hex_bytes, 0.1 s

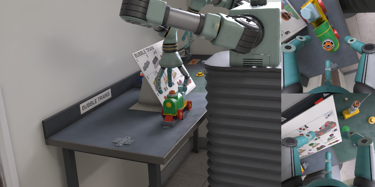R 183 307 1886, -37 89 28, 93 33 18, 73, tips 0 -45 147, 39 23 146, -38 23 146. L 96 421 1435, 0 100 0, 89 0 -46, 92, tips 0 53 147, 47 -27 146, -47 -27 146. Base. Camera 566, -2 29 96, 100 7 0

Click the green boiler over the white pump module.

8008008008008008007B58008008008008008008008008008008008008008008008488007DC8007E481180081A80C800800800800
